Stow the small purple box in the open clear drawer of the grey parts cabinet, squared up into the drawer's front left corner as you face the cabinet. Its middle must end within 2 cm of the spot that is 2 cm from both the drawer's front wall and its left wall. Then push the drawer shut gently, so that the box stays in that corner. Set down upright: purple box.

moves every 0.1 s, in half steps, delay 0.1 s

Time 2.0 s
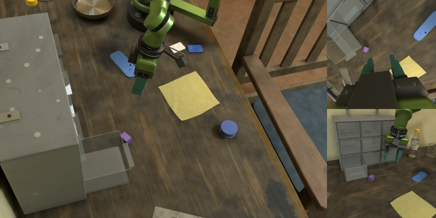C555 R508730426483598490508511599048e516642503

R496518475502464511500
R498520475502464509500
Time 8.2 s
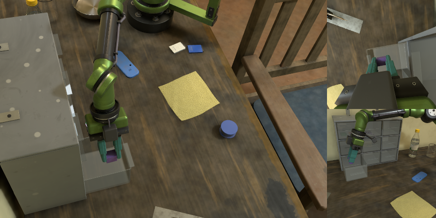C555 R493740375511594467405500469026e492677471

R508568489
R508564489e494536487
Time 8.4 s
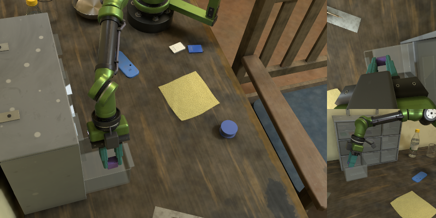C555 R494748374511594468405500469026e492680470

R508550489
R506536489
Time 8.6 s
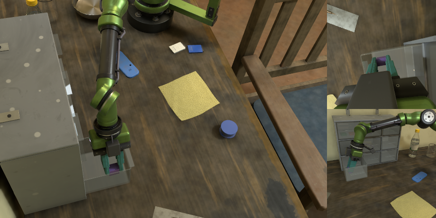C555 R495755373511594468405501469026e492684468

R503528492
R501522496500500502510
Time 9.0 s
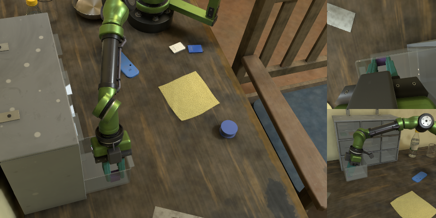C555 R496760372510594468405500469026e493689466

R500500500
hold
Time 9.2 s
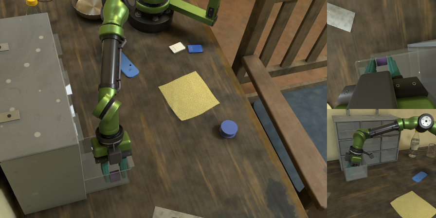C555 R496760372510594468405500469036e493689466

R500500500
hold
hold
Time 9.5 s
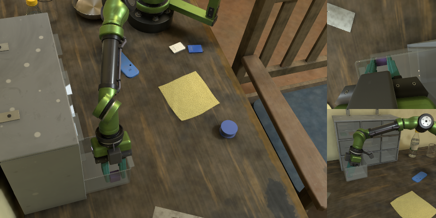C555 R496760372510594468405500469032e493689466

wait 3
R500482500
R500460502
R497434506
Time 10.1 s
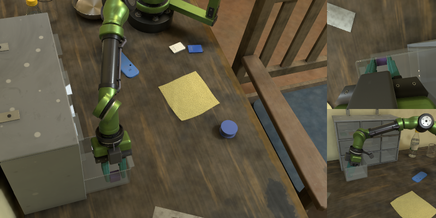C555 R496759372510594468405500469032e493688466

R496420513500500500468
R499418518497502506500
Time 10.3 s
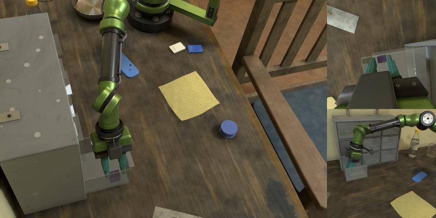C555 R495752372510594467405500469032e493685467

R507430520494506513500
R519460520492508521500
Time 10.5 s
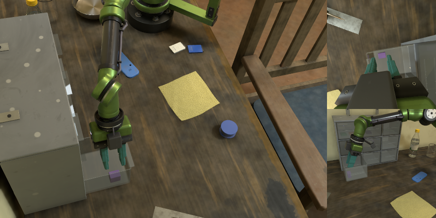C555 R495743374509594466405498470032e493678470

R529490520489510526500
R533502518486512530500
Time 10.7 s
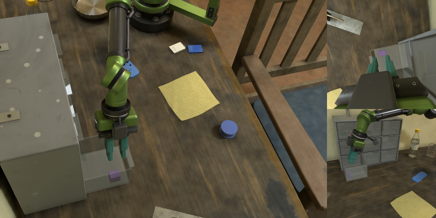C555 R497738376500593463404490473017e496671474

R533502520486512530500
R533502520486512530500
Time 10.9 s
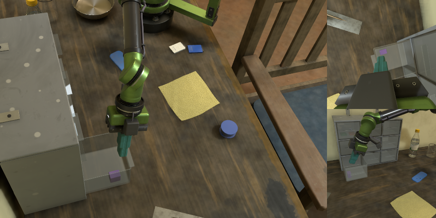C555 R501738378488590459405478478000e502665477

R531502520486514530500
R529506518486514530500
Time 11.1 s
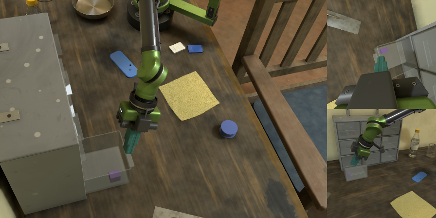C555 R504738381476586455407466484000e509661479

R524512515486512530500
R509526508489512528500
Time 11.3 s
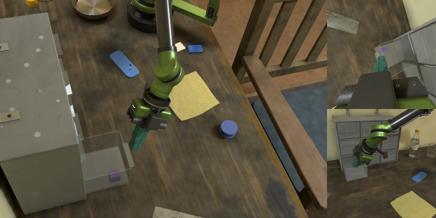C555 R507739383464580452411455490000e518659479

R497540504489512524500e546526482
R492538501491508517500
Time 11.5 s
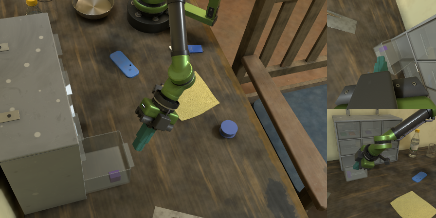C555 R509741383454573450416445496000e525660479

R492528499494504511500
R496514497
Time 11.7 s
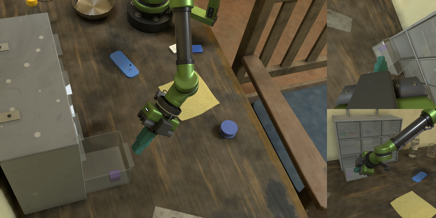C555 R508746384447568449420439501000e528663477

R500504500500502502500
hold
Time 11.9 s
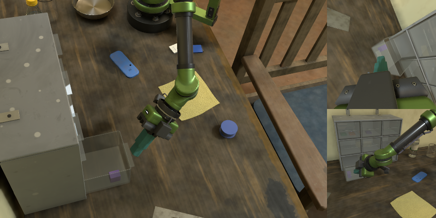C555 R507748383445566449422437502000e530665476

R500500500
R498500500
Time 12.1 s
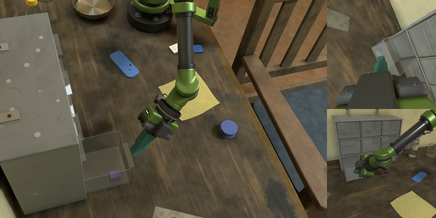C555 R507747383445566449422437503000e530665476

R489500496
R477500492
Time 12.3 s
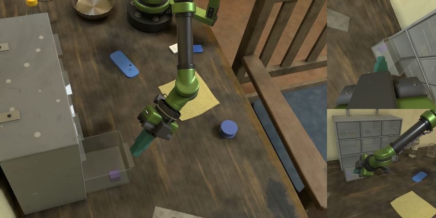C555 R507747383445566449422437503000e530665476

R467500490
R463500489498500502500
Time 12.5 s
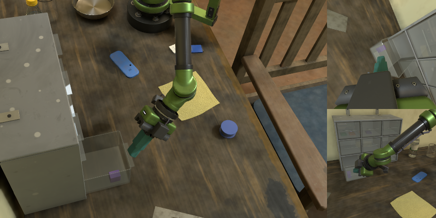C555 R505747382445566449422437503000e529665475

R454500485
R446500482
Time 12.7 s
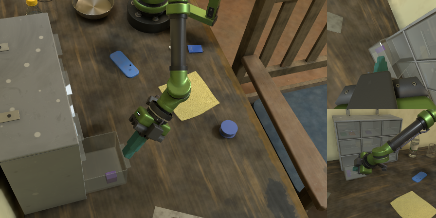C555 R501747381445566449422437503000e527666475

R442500481500500502500
R442500481
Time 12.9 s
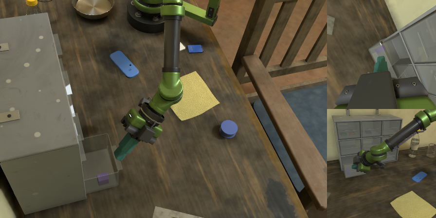C555 R495747379444565449423437503000e524667473

R440498483498500502500
R444500484498500502500
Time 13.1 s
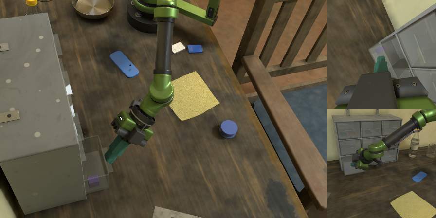C555 R489748377444565448423436503000e522668472

R452500485
R462500487
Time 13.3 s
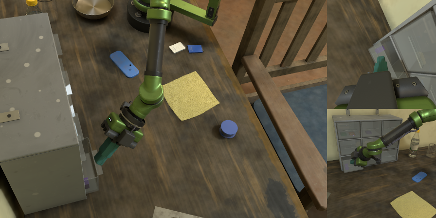C555 R483747375444564448423436504000e519669471

R471500491500500502500
R479500492
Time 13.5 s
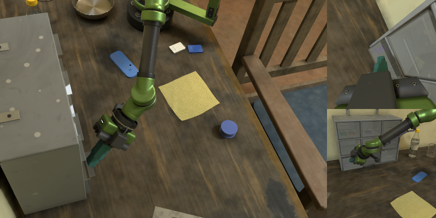C555 R478747374444564448423436504000e516671470

R481498494
R485498495498500500500
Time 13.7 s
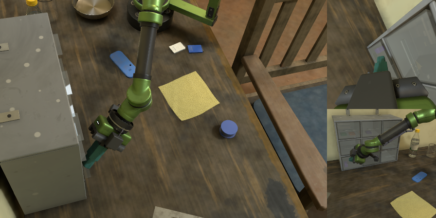C555 R476748373443564448424435504000e515672470

R492500497
hold
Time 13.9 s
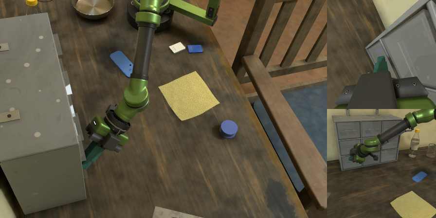C555 R474747373443564447424435504000e514672470

hold
R509492504
R528482511500500502540
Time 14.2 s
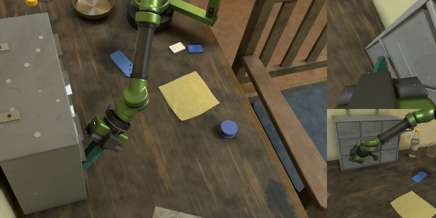C555 R474747373443564447424436504000e514672470

R550466527500500500540
R561456542500500500540
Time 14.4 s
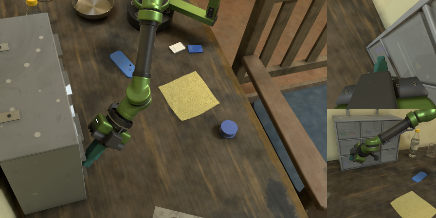C555 R477745374443563447424435504000e516670471

R562452548500500500540
R556454547500500500540
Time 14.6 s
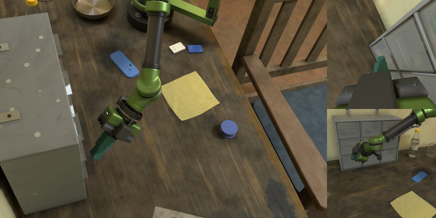C555 R484741378443563447424435504003e520664475

R542464536500500500540
R528478525500500500540
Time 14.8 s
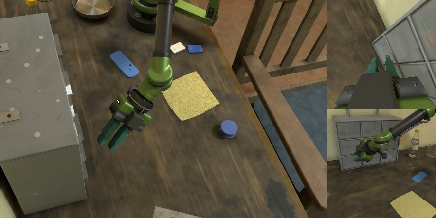C555 R490735383443563447424435504032e523659480

R514490513502500500540
R504498503502500500533
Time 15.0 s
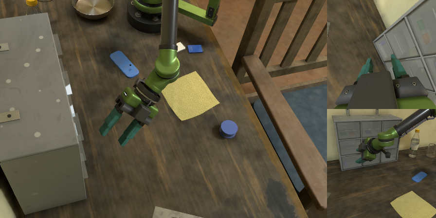C555 R493733386443563447424435504061e524656483

hold
R500500500
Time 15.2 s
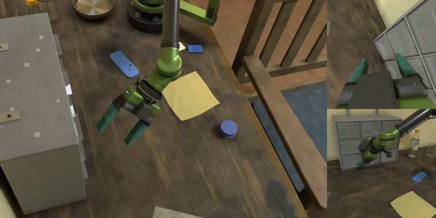C555 R493732387443563447424435504090e524656483

hold
hold
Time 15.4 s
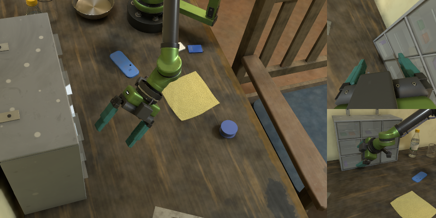C555 R493733387443563447424435504094e524656483

hold
hold
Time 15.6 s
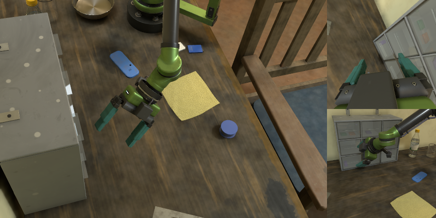C555 R493732387443563447424435504094e524656483

hold
hold
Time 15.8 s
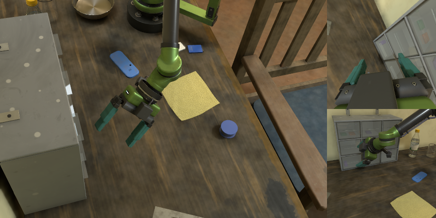C555 R493732387443563447424435504094e524656483

hold
hold
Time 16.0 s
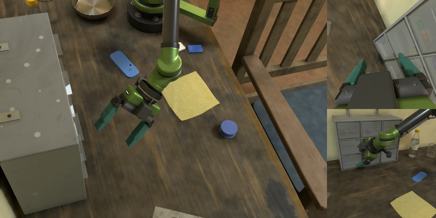C555 R493732387443563447424435504094e524656483

done
